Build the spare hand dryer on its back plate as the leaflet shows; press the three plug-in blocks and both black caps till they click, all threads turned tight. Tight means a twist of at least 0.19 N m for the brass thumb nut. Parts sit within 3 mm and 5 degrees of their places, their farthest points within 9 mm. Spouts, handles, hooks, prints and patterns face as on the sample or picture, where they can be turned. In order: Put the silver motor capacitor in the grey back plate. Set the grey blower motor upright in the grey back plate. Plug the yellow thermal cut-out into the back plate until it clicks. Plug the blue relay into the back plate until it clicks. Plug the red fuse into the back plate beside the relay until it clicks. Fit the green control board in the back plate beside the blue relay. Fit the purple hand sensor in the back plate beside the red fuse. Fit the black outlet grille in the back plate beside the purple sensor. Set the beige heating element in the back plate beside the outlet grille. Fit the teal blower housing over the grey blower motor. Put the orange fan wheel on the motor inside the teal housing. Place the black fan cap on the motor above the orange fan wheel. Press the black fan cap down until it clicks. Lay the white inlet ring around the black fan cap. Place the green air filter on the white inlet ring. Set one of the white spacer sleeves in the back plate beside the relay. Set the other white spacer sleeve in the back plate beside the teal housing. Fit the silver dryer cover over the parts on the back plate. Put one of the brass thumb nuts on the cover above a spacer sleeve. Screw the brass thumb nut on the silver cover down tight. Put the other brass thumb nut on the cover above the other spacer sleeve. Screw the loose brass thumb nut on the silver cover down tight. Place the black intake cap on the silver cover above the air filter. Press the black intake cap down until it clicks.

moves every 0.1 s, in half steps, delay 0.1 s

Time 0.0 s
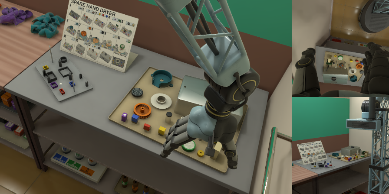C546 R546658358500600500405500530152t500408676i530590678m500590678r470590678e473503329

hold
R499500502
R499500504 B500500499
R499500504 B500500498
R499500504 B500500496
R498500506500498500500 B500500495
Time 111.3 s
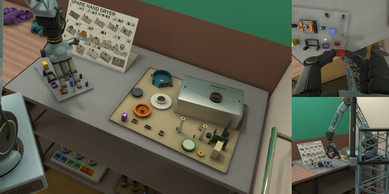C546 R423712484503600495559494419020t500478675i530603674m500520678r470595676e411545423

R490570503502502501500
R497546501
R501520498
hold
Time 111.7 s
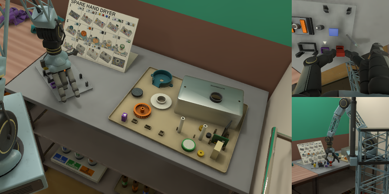C546 R421725485503600495558494419020t500478675i530603674m500520678r470595676e410552435

hold
R500500500
R500504500
R498510499498500499500
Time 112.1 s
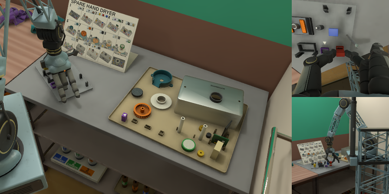C546 R421725485503600496558495419020t500478675i530603674m500520678r470595676e411552436

R498512499
R500510500498498499500
R502508501
R501510498
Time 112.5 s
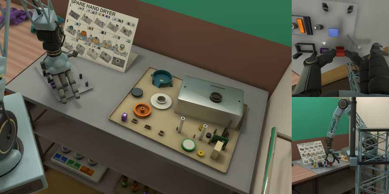C546 R421727485504600495558493419020t500478675i530603674m500520678r470595676e410554438

R500514500
R500516500
R501516498
hold
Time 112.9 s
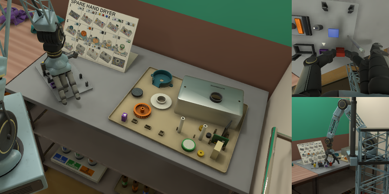C546 R421729485504600495559494419019t500478675i530603674m500520677r470595676e410555439

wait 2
Rt500509497i500503498m500485495
Rt500501500i500501500m500499500
Rt500499500m500501500
hold
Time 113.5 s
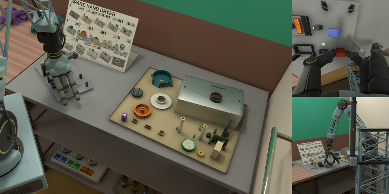C546 R421729485504600495559494419021t500477675i530602674m500522678r470595676e410555440

Rt500499500
Rt500498500m500501500r500502499
Rt500496500i500501499m500503500r500504498
hold
R500494500t500497500i500503499
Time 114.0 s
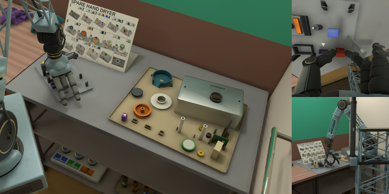C546 R421730485504600495559494419025t500475675i530603673m500523677r470596676e410556440

R500474500i500509495r500510495
R500462500t500499501i500514491r500515491
R500462500i500514490r500516490
R500474500i500512491r500515489
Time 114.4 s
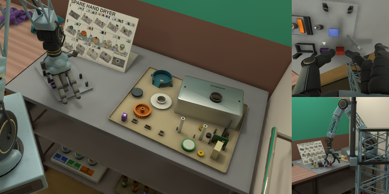C546 R421726485504600495559494419030t500472675i530611668m500525678r470605671e410553437

Ri500508493r500511492
Ri500505495r500509494
Ri500504496m500501501r500506496
Ri500505496
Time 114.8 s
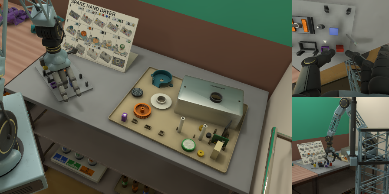C546 R421723485504600495559493419030t500472676i530620661m500525678r470621660e409551434

R500488500t500496500m500504500r500501499
R500468500t500493500m500507500
R507440498499500502500t500489500m500510500r500502498
R518416492t500488500m500512500r500504497
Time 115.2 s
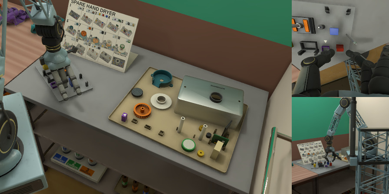C546 R421720485504600495559493419036t500469676i530624657m500529678r470622659e409550432

R540408485497498501500t500488500m500512500
R561414478495494502500t500488500m500511500r500502498
R583434471492492504500m500508500
R600454466492492505500
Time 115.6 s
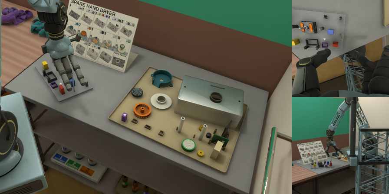C546 R428703482503600493560493420063t500456676i530625657m500542678r470625657e411542418

R608474461492490505500
R611488460492490505500
R611498460490490505500e553510500
R611500460490490505500
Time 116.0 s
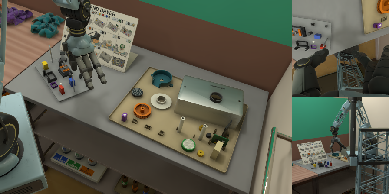C546 R449696475499599488566492425072t500451676i530625657m500547678r470625657e419541412

R613500460492490504500
R613500460492492504500
R611502460492492505500
R611502460492490505500
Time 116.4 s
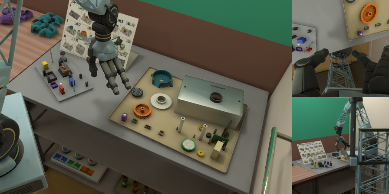C546 R471696467496598482571490430072t500451676i530625657m500547678r470625657e430543413

R611500460492490505500
R611498460492490504500
R613500460492492505500
R613502460492492505500
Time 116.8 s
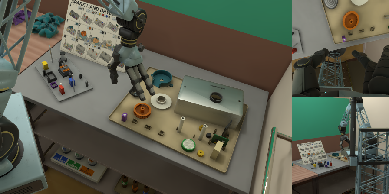C546 R494696459493597476576490436072t500451676i530625657m500547678r470625657e442548415

R611502460492490505500
R611500460493490506500
R611500460493490506500
R611500460493492506500
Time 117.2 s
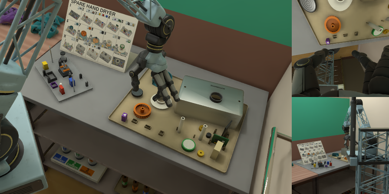C546 R517696451490595471581490442072t500451676i530625657m500547678r470625657e455554417

R611502460492492505500
R611500460492490505500
R611502460493490506500
R611500460493492506500
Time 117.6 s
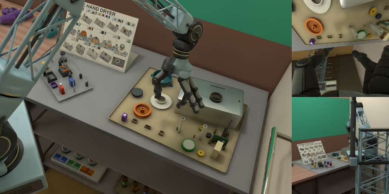C546 R540696443487593465585492447072t500451676i530625657m500547678r470625657e468564418

R609500459493492506500
R609502459493490506500
R609504459493490506500
R608508461493492506500
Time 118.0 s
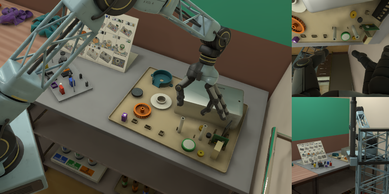C546 R562696435485591460588494453072t500451676i530625657m500547678r470625657e483576418

R606518462493492506500
R599532464493492506500
R586550468494492504500
R568568476497494503500
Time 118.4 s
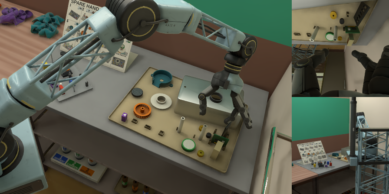C546 R584699427482588456591497458072t500451676i530625657m500547678r470625657e497594417

R544576484497496503500
R522572493
R507552498
hold
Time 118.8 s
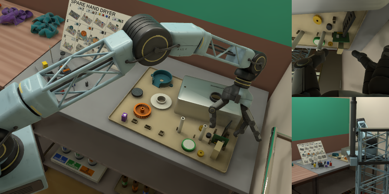C546 R594713423480586453592499461072t500451676i530625657m500547678r470625657e507611417

R500504500
hold
hold
hold
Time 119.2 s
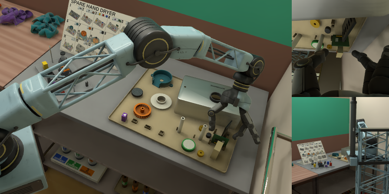C546 R595717423481586453592499461072t500451676i530625657m500547678r470625657e507613418

R498518499e502504494
R499536497500498500500
R499546497
R500540500
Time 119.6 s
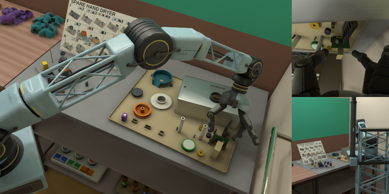C546 R594720423482586453592499461072t500451676i530625657m500547678r470625657e508614417

R500522500
hold
R500500500
hold
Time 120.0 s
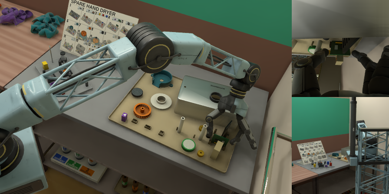C546 R595725423482586453592499462072t500451676i530625657m500547678r470625657e509617418

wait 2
Rt500504500m500496500
Rt500505500m500495500
Rt500505500m500495500
Rt500505500m500495500
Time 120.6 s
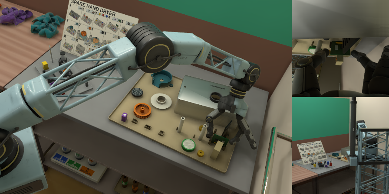C546 R594725423482586453592499462066t500454676i530625657m500544678r470625657e509617418

Rt500505500m500495500
Rt500505500m500495500
Rt500502499i500499501m500497499
Rt500504499i500496503m500492498r500496504
Rt500507498i500493506m500487497r500493506
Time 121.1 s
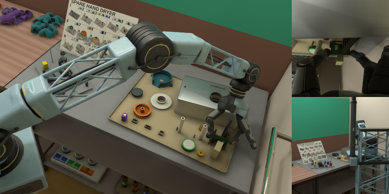C546 R594725423482586453592499462061t500457676i530625657m500541678r470625657e509617418

Rt500508499i500493506r500493506
Rt500509499i500492506r500492506
Ri500492506m500488498r500492506
Rt500508499i500492506r500492506
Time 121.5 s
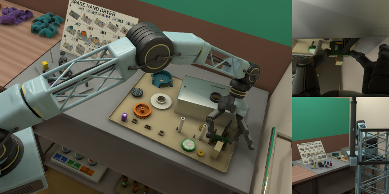C546 R594725423482586453592499462059t500458676i530616664m500540678r470616664e509617418

Ri500492505r500492505
Ri500492505r500492505
R500490500i500492505r500492505
R500472500i500492505r500492504
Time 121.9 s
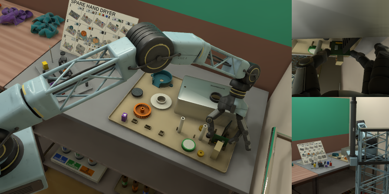C546 R594725423482586453592499462059t500458676i530606671m500540678r470606671e509617418

R500456500
R500448500
R497436501i500499500r500495502
R495416502
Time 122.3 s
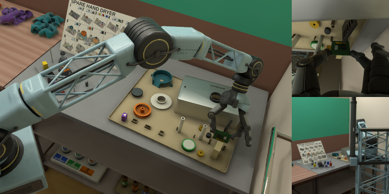C546 R594717423482586453592499462059t500458676i530599675m500540678r470599674e508613417

R484400509500502500500
R469398516500504500500i500498501r500498501
R447420529500506500500
R422454544500508500500
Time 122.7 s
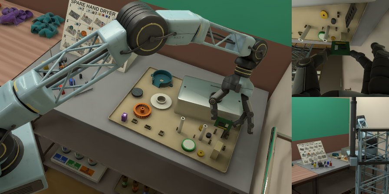C546 R590697425482587453592498460059t500458676i530599675m500540678r470595676e502601417

R404484552500510500500
R398496556502512501500
R398498556502512501500e452448514
R400500557502510501500
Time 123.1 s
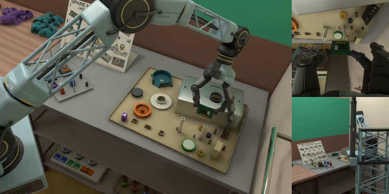C546 R571694436479587456589498454059t500458676i530597676m500540678r470595676e491587420

R400502557499510502500
R400500557501512503500
R399498555501512503500
R399498555502512501500
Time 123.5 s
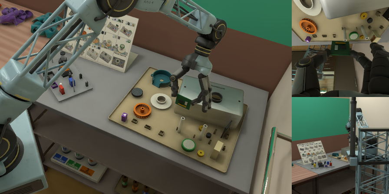C546 R550694447476587457585498447059t500458676i530597676m500540678r470595676e481578424

R398500556500510500500
R400500559499510502500
R401500555499512502500
R401498555502512501500
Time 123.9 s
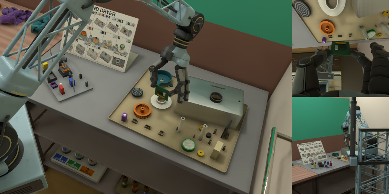C546 R529694458473587459581498441059t500458676i530597676m500540678r470595676e471572427

R399498555502512501500
R398498556501510503500
R400500557499510502500
R401500555499510502500
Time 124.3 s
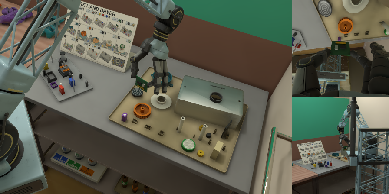C546 R508694470470587462576498435059t500458676i530597676m500540678r470595676e462567430

R398500556499512502500
R399498555501512503500e467488509
R399500555501512503500e469488510
R401500555502510501500e465490513
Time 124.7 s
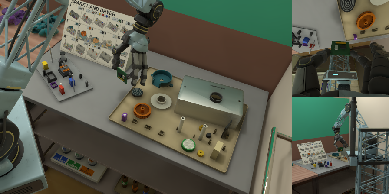C546 R487694481466587464571498429059t500458676i530597676m500540678r470595676e453564434

R400500557499510502500e464494517
R398498556499510502500
R401498555499512502500
R399500555499512502500
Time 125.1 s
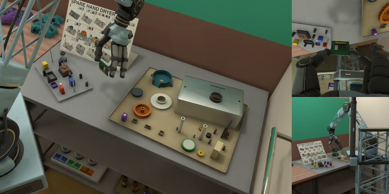C546 R466694492463587466566498425059t500458676i530597676m500540678r470595676e446563437

R404512552499510502500
R414532547499508502500
R436556536501508503500
R459580523
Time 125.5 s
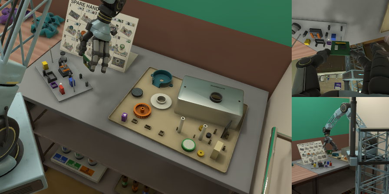C546 R448698503461586468560498420059t500458676i530597676m500540678r470595676e439564442

R481586510
R492576504
R497550501
R501522498
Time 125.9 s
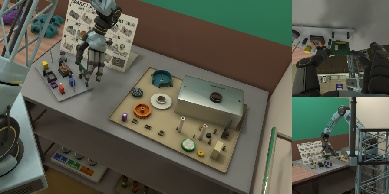C546 R443714505459586468559498419059t500458676i530597676m500540678r470595676e441572450

R501504498
hold
hold
R500504500501500496500
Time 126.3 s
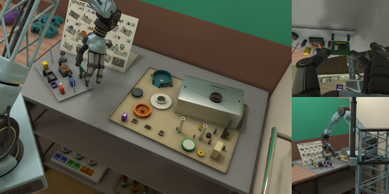C546 R443715505459586469559499419059t500458676i530597676m500540678r470595676e441573451

R501510498
R499510497503500497500
R501510498
R500508500
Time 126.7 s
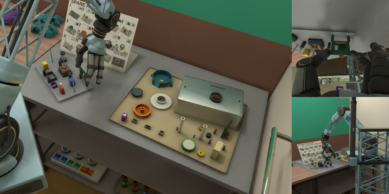C546 R443717505461587470559499419059t500458676i530597676m500540678r470595676e441573451

R500510500
R500508500
hold
hold
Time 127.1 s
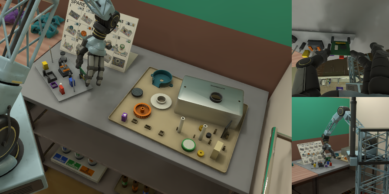C546 R443719505461587470559499419059t500458676i530597676m500540678r470595676e441574452

hold
R500512500
R500526500
R500528500
R500518500
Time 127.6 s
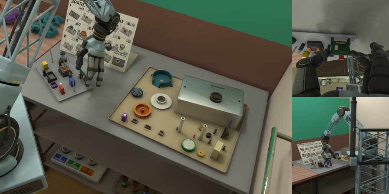C546 R443721505461587470559499419059t500458676i530597676m500540678r470595676e441575453

R501508498
hold
hold
hold
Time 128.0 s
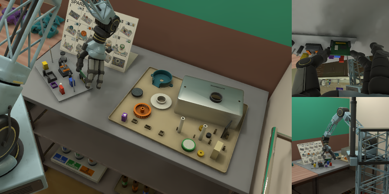C546 R443724505461587470559499419059t500458676i530597676m500540678r470595676e442577454

Rt500506499i500499500m500491499
Rt500502500m500497500
Rt500499500i500501500m500501500
Ri500501500
Rt500499500
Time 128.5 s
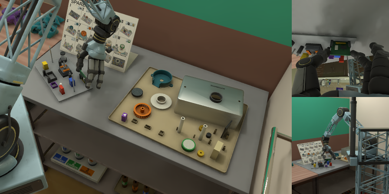C546 R443724505461587470559499419061t500457676i530597676m500542678r470595676e442577454

Rt500499500m500501500
Rt500497500m500503500
Rt500496500m500503500
Ri500501499r500502499
Rt500498500i500514492m500501500r500515492
R500498500i500517490r500517491
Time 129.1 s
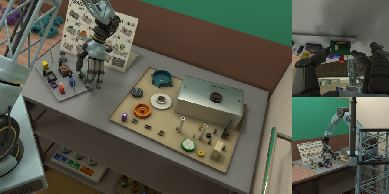C546 R443724505461587470559499419068t500454676i530597676m500544678r470595676e442577454

R500484500i500516490r500517490
R500470500i500512491r500516489
R500466500i500510492r500513490
R501472498i500509493r500510492
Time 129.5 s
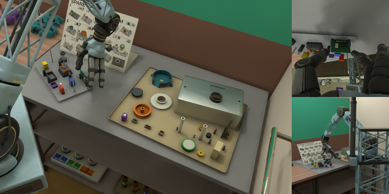C546 R443721505461587470559499419068t500453676i530615665m500545678r470615665e441575452

R500484500i500506495
hold
Ri500501499
hold
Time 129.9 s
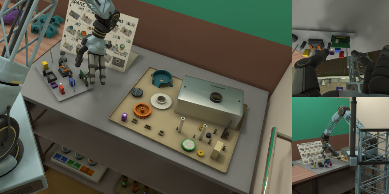C546 R443717505461587471559499419068t500453676i530624658m500545678r470625657e440573451

R501496498t500502500m500498500
R501484496502496501500t500505500m500495500
R505474493506490502500t500509500m500492500
R511476487511480504500t500511500m500489500
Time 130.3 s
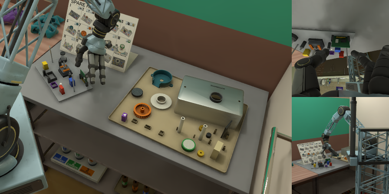C546 R444716505461587470560499420066t500454676i530623658m500543678r470625657e440572450

R517486483515472506500t500512500m500488500
R518494479516468508500t500512500m500488500
R518498479516466508500t500503499m500497499
R518498479517466506500t500512497i500499501m500483495r500497502
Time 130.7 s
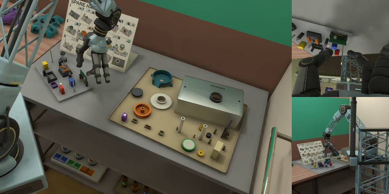C546 R446713502463588472573509432040t500467676i530623659m500530678r470625657e442569446

R518498479517466506500t500502500i500502498m500499500r500500499
R516498478517466506500t500504501i500502498m500498502r500501499
R518500479517466506500t500503500i500501498m500498501r500501499
R518498479517466506500t500514496i500498501m500479493r500497503
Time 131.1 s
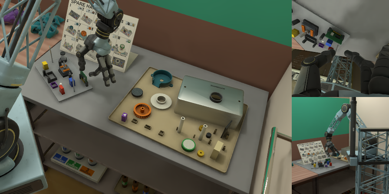C546 R450713497465590474586520453028t500472675i530623659m500524677r470624657e446566441

R518500479516466504500t500501500i500503498m500499500r500501500
R518500479516466504500m500506502r500501499
R518500479515464506500i500508493
R518500479515464506500i500504496
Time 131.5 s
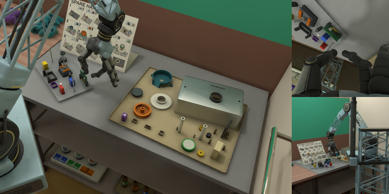C546 R454713493468592476594527479018t500477675i530621661m500518676r470624657e449564436

R518500479516466504500
R516500478516466504500
R519500477514464503500e523492472
R520500480514464503500e523494472
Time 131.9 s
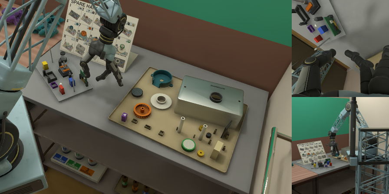C546 R458713489470593479595532506026t500474675i530624657m500524678r470624657e453562431

R518500479513466505500
R516500478513466505500
R518500479514464503500
R519502477514464503500
